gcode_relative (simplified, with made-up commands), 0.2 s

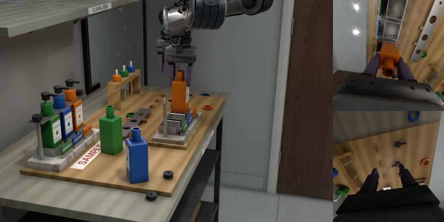R 363 -369 146, 0 0 -100, -100 -1 0, 58. L 253 -138 166, 0 -1 -100, 100 1 0, 49. Base. Camera -126 1246 580, 28 -90 -34, -96 -30 0

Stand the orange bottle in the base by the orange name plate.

T2 G91 G1 X0.4 Y-0.3 Z-3.9 A0.0 B0.0 C0.0 S43.5
